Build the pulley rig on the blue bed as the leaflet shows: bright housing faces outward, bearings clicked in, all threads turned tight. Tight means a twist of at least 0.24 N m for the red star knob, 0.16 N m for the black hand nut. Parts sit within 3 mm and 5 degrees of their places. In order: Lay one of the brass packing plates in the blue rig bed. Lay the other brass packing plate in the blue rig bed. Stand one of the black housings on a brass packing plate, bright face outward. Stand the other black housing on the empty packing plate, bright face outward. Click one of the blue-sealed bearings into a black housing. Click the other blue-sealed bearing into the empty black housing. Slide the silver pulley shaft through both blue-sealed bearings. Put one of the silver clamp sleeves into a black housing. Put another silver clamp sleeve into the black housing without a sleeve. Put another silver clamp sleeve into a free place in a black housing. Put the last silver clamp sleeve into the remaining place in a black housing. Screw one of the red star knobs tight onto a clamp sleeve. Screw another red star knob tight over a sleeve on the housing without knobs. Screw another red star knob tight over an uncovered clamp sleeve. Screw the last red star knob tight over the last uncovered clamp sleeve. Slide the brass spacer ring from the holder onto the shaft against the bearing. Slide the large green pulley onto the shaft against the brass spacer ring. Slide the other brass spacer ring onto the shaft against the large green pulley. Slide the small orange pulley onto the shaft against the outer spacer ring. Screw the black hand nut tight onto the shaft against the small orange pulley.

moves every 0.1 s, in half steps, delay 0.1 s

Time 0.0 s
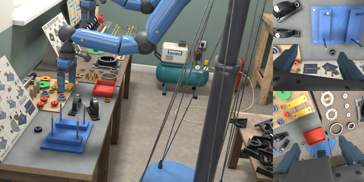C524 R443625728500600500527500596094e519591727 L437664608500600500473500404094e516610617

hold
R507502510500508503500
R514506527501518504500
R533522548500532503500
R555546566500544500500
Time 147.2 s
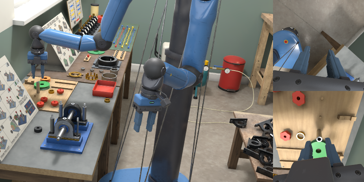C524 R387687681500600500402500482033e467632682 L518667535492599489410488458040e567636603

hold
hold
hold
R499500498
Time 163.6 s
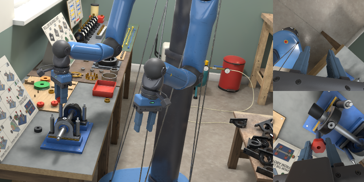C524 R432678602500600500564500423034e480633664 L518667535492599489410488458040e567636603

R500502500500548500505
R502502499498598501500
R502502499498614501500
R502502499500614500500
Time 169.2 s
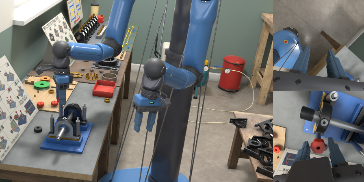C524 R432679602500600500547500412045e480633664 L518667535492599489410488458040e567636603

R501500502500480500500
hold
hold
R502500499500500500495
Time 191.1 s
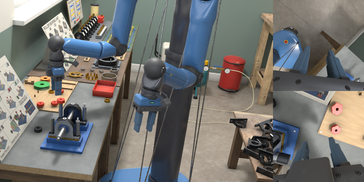C524 R420685636500600500449501586049e486635678 L518667535492599489410488458040e567636603

R478554561501440502500
R487544539501458502500
R493530520501474502500
hold
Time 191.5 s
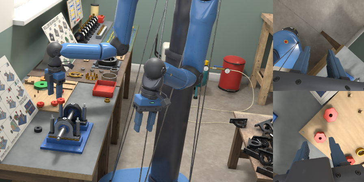C524 R416696648500600500420500559049e489636680 L518667535492599489410488458040e567636603

R500502500
hold
hold
R501508502
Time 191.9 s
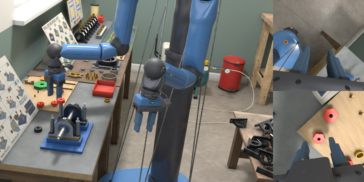C524 R415697648500600500418500557049e489636680 L518667535492599489410488458040e567636603

R500520503
R500534503
R500542500
R500534500
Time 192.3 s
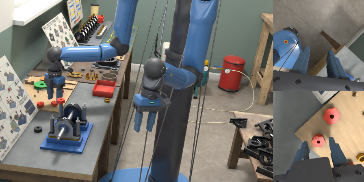C524 R415703648500600500418500557049e489636680 L518667535492599489410488458040e567636603

R500518500
hold
hold
R500500500500500500460
R500500500500500500460
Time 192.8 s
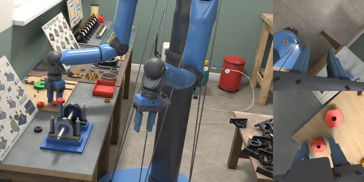C524 R415707648500600500418500557049e488636680 L518667535492599489410488458040e567636603

R500500500500500500460
hold
R500500500500500500460
R500498500500500500490
R500498500500500500490
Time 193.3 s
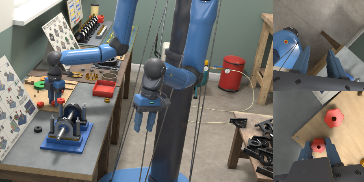C524 R415707648500600500418500557034e488636680 L518667535492599489410488458040e567636603

R500500500500500500490
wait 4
R500482500500492500500
R502462499500480500500
R503434490500452500500
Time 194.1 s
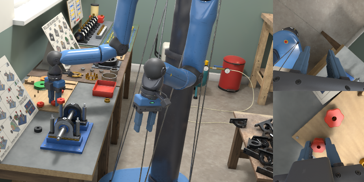C524 R415705648500600500417500555034e488636680 L518667535492599489410488458040e567636603

R505412479500424500500
R507406458500412500500
R510410439502406499500
R514424421502404499500
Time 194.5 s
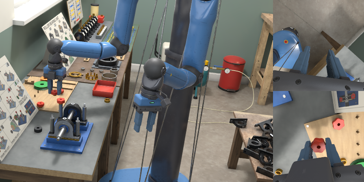C524 R416688643499600500400499508034e488636680 L518667535492599489410488458040e567636603

R516440407499404498500
R517452398499404498500
R518458395499404498500
R519466394499406498500
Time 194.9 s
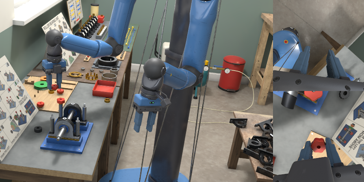C524 R420674623500600500421500439034e480634672 L518667535492599489410488458040e567636603

R518470393500406500500
R520476391500404500500
R520480391497404500500
R520484391497406500500
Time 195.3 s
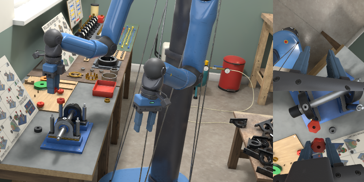C524 R424667599500600501483501401034e473630658 L518667535492599489410488458040e567636603

R518492393499406498500
R517514404499408498500
R514536421497416500500
R509540454498444501500
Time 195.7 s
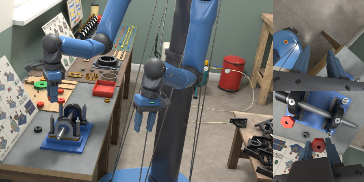C524 R428666576501600501552501415034e469623643 L518667535492599489410488458040e567636603

R502532486498474501500
R498518501497490500500
hold
hold
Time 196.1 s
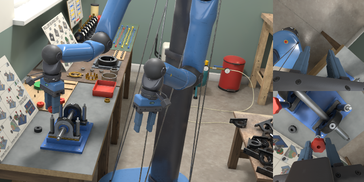C524 R429673570500600500574500433034e469621639 L518667535492599489410488458040e567636603

hold
hold
R499504498
R499508498501502502500
